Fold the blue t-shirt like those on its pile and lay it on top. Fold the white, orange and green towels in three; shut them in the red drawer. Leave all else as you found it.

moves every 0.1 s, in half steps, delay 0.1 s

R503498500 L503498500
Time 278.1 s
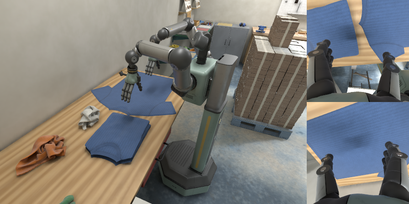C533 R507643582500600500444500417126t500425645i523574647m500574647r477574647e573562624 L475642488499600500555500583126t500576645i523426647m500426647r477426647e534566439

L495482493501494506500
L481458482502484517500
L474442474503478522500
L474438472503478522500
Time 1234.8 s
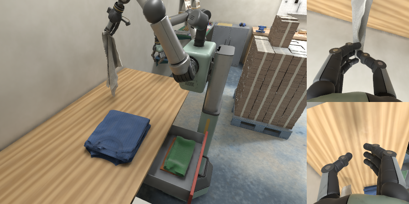C533 R515638624500600500584500446028t500476644i523522646m500522647r477522647e581551656 L434563543451585521474509404000t500505644i523498644m500487648r477497644e504524466

hold
hold
hold
hold
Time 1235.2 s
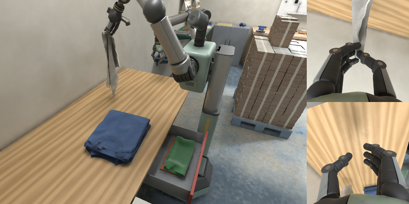C533 R515638624500600500584500446028t500476644i523522646m500522647r477522647e581551656 L434563543451585521474509404000t500505644i523498644m500487648r477497644e504524466

hold
hold
hold
hold
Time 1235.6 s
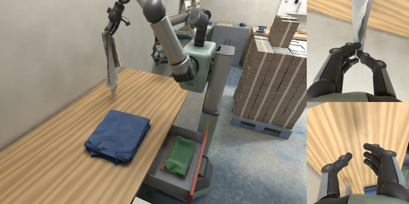C533 R515638624500600500584500446028t500476644i523522646m500522647r477522647e581551656 L434563543451585521474509404000t500505644i523498644m500487648r477497644e504524466

hold
hold
hold
hold
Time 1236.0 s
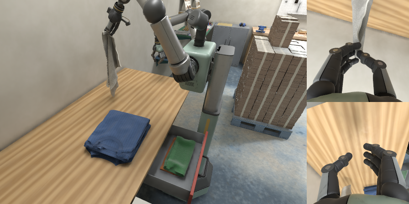C533 R515638624500600500584500446028t500476644i523522646m500522647r477522647e581551656 L434563543451585521474509404000t500505644i523498644m500487648r477497644e504524466

hold
hold
hold
hold
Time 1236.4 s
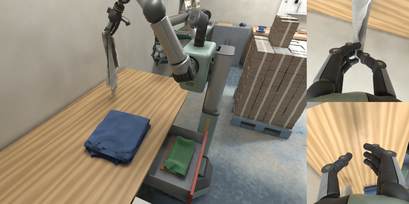C533 R515638624500600500584500446028t500476644i523522646m500522647r477522647e581551656 L434563543451585521474509404000t500505644i523498644m500487648r477497644e504524466

hold
hold
hold
hold
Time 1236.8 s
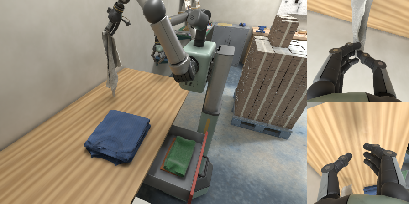C533 R515638624500600500584500446028t500476644i523522646m500522647r477522647e581551656 L434563543451585521474509404000t500505644i523498644m500487648r477497644e504524466

hold
hold
hold
hold
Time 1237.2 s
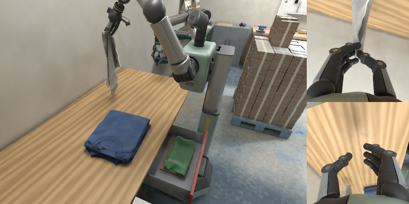C533 R515638624500600500584500446028t500476644i523522646m500522647r477522647e581551656 L434563543451585521474509404000t500505644i523498644m500487648r477497644e504524466

hold
hold
R489492488498508509500 L502498497501498498500
R475484477495516516500t500499500m500501500r500501500
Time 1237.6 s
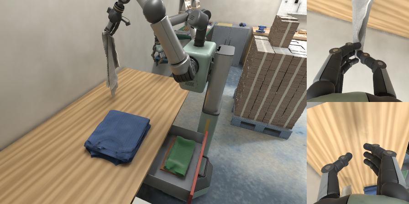C533 R514638624499600500584500445028t500476644i523522646m500522647r477522647e581551656 L434563543451585521475509404000t500505644i523498644m500487648r477497644e504524466

R471482472494518521500 L503498500503496500500
R471482472494516521500i500501500 L503498500504492498500
R471482469494516521500 L501498498504490498500
R469482468494518521500t500499500m500501500r500501500 L500500497507488498500
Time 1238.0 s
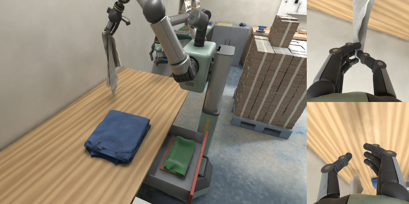C533 R507634618484599496575509435030t500476645i523523646m500523647r477523647e583552658 L434563543452585521479512403000t500505644i523498644m500487648r477497644e504524467

R469482468494518521500 L500500497508486496500e503496505
R472482465494518521500i500501500 L500498497508486496500e511490512
R472480465494518521500 L500496500508484496500
R472480465492518519500t500499500i500501500m500501500r500501500 L500498500509480495500
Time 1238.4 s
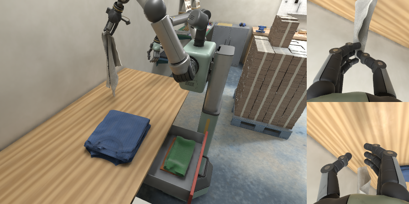C533 R500631611468595495563517424031t500475645i523524646m500524647r477524647e583553658 L433563543452585520490517402000t500505644i523498644m500487648r477497644e505523468

R472480462492518519500e489488491 L498498499511480493500
R470478461494518521500t500498500i500501500m500501500r500501500 L498498499511478493500
R471478459495516522500 L500498497512478494500
R474478459494516521500i500501500m500501500r500501500 L500500497512478494500e503500510
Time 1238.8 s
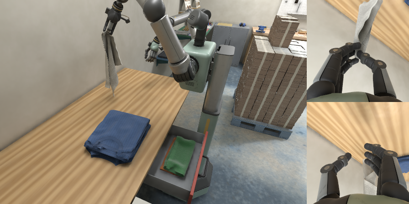C533 R493626603454589495549521415033t500474645i523524647m500525647r477525647e581550656 L432563544453586519507525403000t500505644i523498644m500487648r477497644e504523470

R475478457494518521500 L498498499512476494500
R475476457494518521500 L500496500512476494500
R474478456491514521500e473478476 L500498500511476493500
R472478455488512521500i500501500m500501500r500501500 L498500499511476493500e500498513
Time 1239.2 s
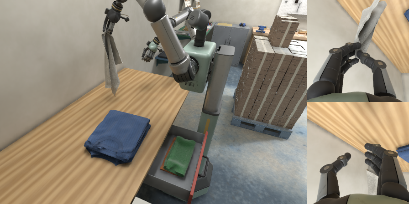C533 R487621594441580498534523409035t500473645i523525647m500525647r477525647e575546652 L432562544454587519525533409000t500505643i523498644m500487648r477497644e504523471

R472476455488510521500 L497498500512478494500
R475476452488510524500 L500498500512478494500
R474474449488510524500 L501498498511480493500e503498510
R473474448487510523500t500499500 L498498499509482495500
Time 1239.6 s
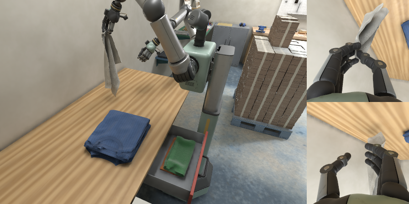C533 R480616584428569497523519404035t500473645i523526647m500526647r477526647e569542646 L431563544455587519542539418000t500505643i523498644m500487648r477497644e504523472

R473474448487512523500 L501498498509482495500e503498510
R473474448488512521500 L500500500509482495500
R472472445490510522500 L500498500508486496500
R474472443488510524500t500499500i500501500m500501500r500501500e457472429 L501498498507488498500
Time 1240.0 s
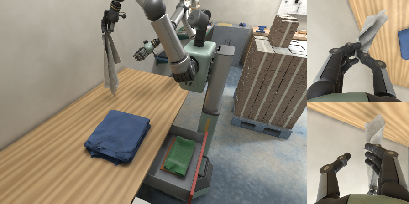C533 R473610572417556498511513401036t500472645i523526647m500526647r477526647e560537636 L430563544456588519554542427000t500505643i523498644m500487648r477497644e505523474

R472472442487510523500e460472419 L501498498504490498500
R473470440487510523500 L501498498504492498500
R473470440487510523500 L503498500
R475474444489510520500 L503498500501498498500
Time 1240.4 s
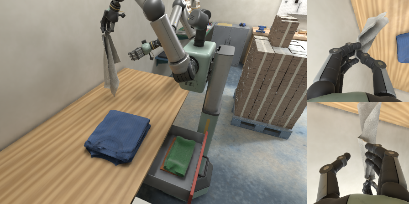C533 R466604559409541500502504400038t500472645i523527647m500527647r477527647e551531618 L430563544456588519559544433000t500505643i523498644m500487648r477497644e504523474

R486482463494506513500
R499494489498502506500
hold
hold
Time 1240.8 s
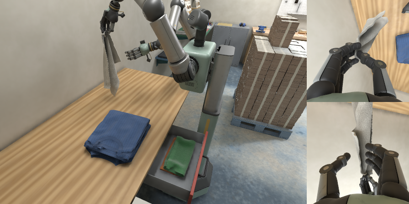C533 R463601553406534502498500400038t500472645i523527647m500527647r477527647e547529605 L430563544457588519560544433000t500505643i523498644m500487648r477497644e504523474

hold
R503498500
R503496500
hold
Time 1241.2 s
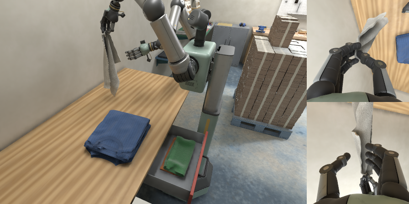C533 R463601553406534502498500400038t500472645i523527647m500527647r477527647e547529606 L430563544457588519560544433000t500505643i523498644m500487648r477497644e504523474

R503498502
hold
hold
hold
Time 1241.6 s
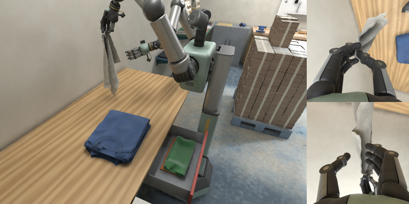C533 R463601553406534502498500400038t500472645i523527647m500527647r477527647e547529606 L430563544457588519560544433000t500505643i523498644m500487648r477497644e504523474

hold
hold
hold
hold
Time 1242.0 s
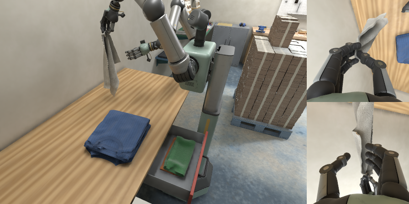C533 R463601553406534502498500400038t500472645i523527647m500527647r477527647e547529606 L430563544457588519560544433000t500505643i523498644m500487648r477497644e504523474

hold
hold
hold
hold
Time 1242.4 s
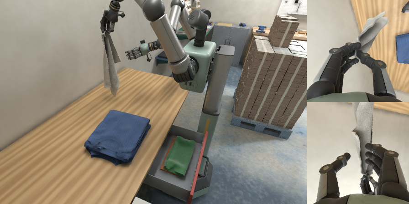C533 R463601553406534502498500400038t500472645i523527647m500527647r477527647e547529606 L430563544457588519560544433000t500505643i523498644m500487648r477497644e504523474

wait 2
R488504496500506503500
R472508493501512506500
R463510491501514506500e472508442
R463510491501514506500e484502436
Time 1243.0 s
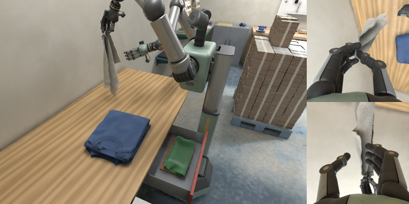C533 R460602553406532506494500400038t500472645i523527647m500527647r477527647e544530601 L430563545457588519560544433000t500505643i523498644m500487648r477497644e504523475

R466510498501512506500e490500438
R466510504499510504500e486506453
R467510509500508503500
R466512511502506501500t500501500i500499500m500499500r500499500
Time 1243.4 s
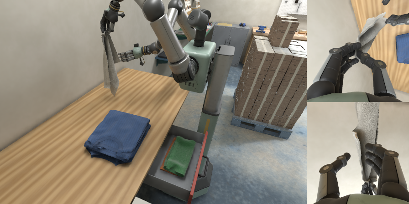C533 R451605552405529515484500401038t500472645i523527647m500527647r477527647e541530588 L430563544457588519560544433000t500505643i523498644m500487648r477497644e504523474

R466510511500504503500
R470508512
R484504508500502500500
hold
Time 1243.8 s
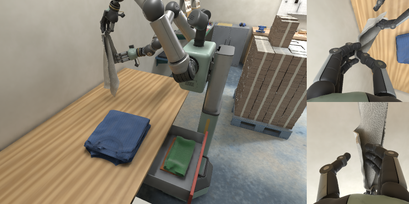C533 R443608555406528518481500402036t500472645i523526647m500526647r477526647e536534587 L430563544457588519560544433000t500505643i523498644m500487648r477497644e504523474

hold
hold
hold
hold
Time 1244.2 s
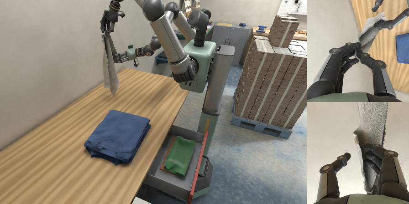C533 R442608555406528519480500402036t500472645i523526647m500526647r477526647e536535586 L430563544457588519560544433000t500505643i523498644m500487648r477497644e504523474

hold
hold
hold
hold
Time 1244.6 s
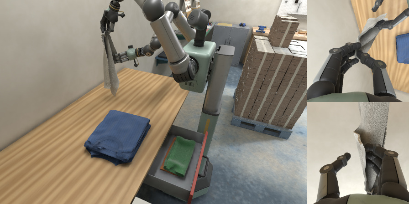C533 R442608555406528519480500402036t500472645i523526647m500526647r477526647e536535587 L430563544457588519560544433000t500505643i523498644m500487648r477497644e504523474

hold
R503500502
hold
hold
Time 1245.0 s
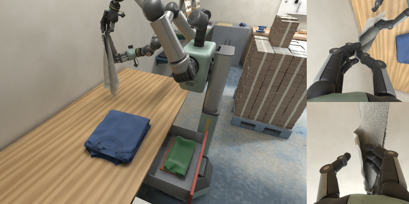C533 R442608555406528519480500402036t500472645i523526647m500526647r477526647e536535587 L430563544457588519560544433000t500505643i523498644m500487648r477497644e504523474

hold
hold
hold
hold
